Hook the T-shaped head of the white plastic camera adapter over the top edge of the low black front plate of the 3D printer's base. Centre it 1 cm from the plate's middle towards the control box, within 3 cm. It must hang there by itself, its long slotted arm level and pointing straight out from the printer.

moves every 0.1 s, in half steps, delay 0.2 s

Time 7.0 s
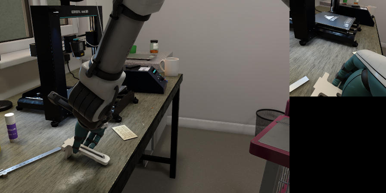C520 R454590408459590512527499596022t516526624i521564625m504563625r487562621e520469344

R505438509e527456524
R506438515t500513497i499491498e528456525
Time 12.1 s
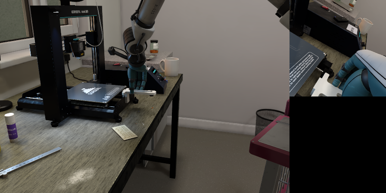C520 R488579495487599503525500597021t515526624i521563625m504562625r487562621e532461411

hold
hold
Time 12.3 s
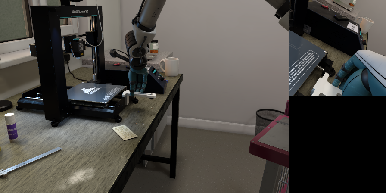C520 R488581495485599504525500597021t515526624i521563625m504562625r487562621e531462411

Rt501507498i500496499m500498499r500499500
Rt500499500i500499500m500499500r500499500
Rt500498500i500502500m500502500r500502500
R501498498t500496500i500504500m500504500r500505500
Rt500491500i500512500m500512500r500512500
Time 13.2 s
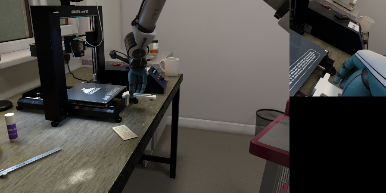C520 R488582495485599504524500597040t515517624i521573625m504573625r487572622e530462411

hold
R506480499
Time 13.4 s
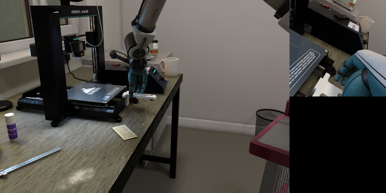C520 R488582495485599504525500597047t514515624i521577625m504577625r487577622e530462411

R511452499
R522424495502500504500
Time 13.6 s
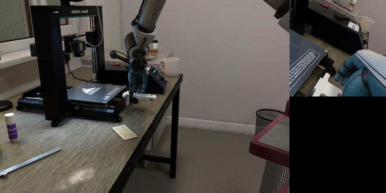C520 R488582495485599504525500597046t515516624i521577625m504577625r487578622e530462411

R537410489504500514500
R548412485505500519500e546438450
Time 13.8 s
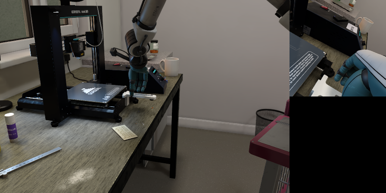C520 R489578495486599504525500597046t515516624i521577625m504577625r487578622e533459411

R551424485505500519500e540446447
R537450489504500514500
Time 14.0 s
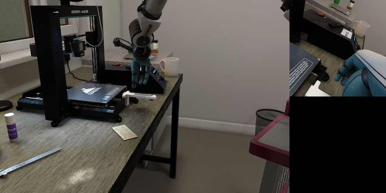C520 R492569494482598505525499597046t515516624i521577625m504577625r487578622e538453407

R522476495
hold
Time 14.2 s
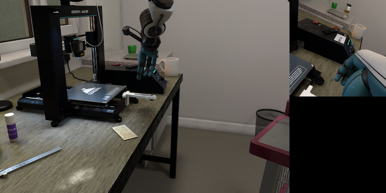C520 R497561492474596507525499597046t515516624i521577625m504577625r487578622e543447401

hold
hold
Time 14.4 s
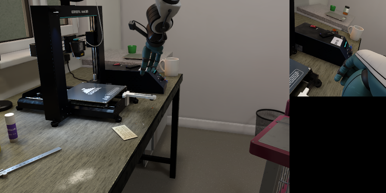C520 R499558492472596508524499597046t515516624i521577625m504577625r487578622e544445399

hold
hold
R502496501
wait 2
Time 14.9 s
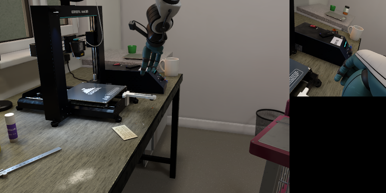C520 R499558492472596508525499597046t515516624i521577625m504577625r487578622e544445399

hold
hold
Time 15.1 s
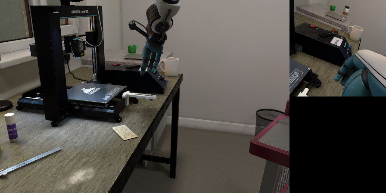C520 R499558492472596508525499597046t515516624i521577625m504577625r487578622e545444399

hold
hold
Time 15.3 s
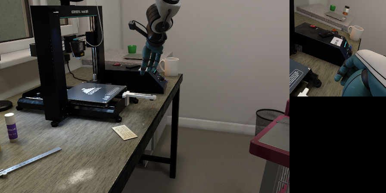C520 R499558492472596508525499597046t515516624i521577625m504577625r487578622e545444399

hold
hold
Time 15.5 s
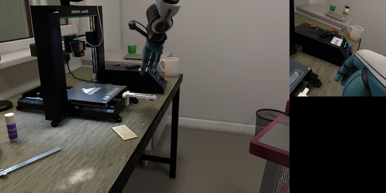C520 R499558492472596508525499597046t515516624i521577625m504577625r487578622e545444399

hold
hold
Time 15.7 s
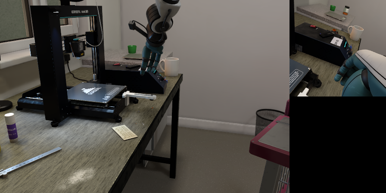C520 R499558492472596508525499597046t515516624i521577625m504577625r487578622e545444399

done
